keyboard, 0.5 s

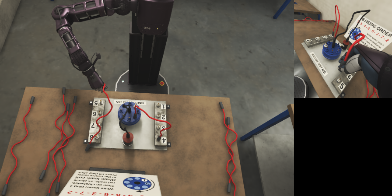R -139 1031 567, 31 94 15, 41 1 -91, 8, tips 11 30 104, 17 48 107, 0 52 108, -8 34 55, -18 33 50. Base. Camera 2069, 7 90 44, 100 -8 0

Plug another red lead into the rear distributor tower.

> d40 f9 s108 k5 q4 l3 x8
